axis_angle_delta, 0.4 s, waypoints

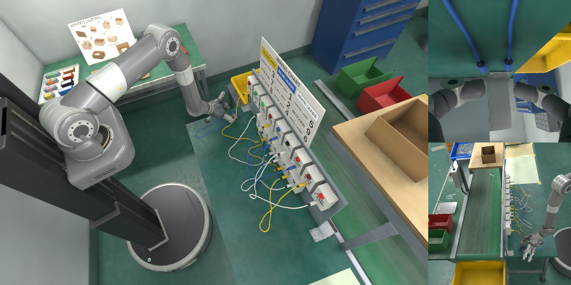R 681 186 794, 75 4 -66, 5 99 11, 33, tips 0 -29 158, 30 124 158, 0 27 160, -30 125 157. Base. Camera 286 -576 1781, 17 53 -83, 87 -48 -13

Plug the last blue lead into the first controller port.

position: 0.0 -2.2 -0.5; rotation: 0.56 -0.10 0.82 0.2; gripper: 3.4; thumb: 0.0 -0.1 0.0; index: 0.0 0.1 -0.1; middle: 0.0 0.0 0.0; ring: 0.0 0.0 0.1
